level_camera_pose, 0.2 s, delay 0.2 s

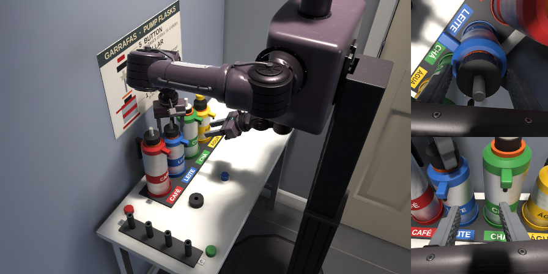R 18 899 1039, -82 49 30, 35 0 94, 50. L -127 887 1027, 0 100 0, -99 0 -14, 69. Base. Camera 1111, 0 67 74, 100 0 0
R505725510418549530535500594050 L468722507500600500401500486069 B500500500

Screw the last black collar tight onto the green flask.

R510724514417548527531501595050 L469721507500600500440500420069
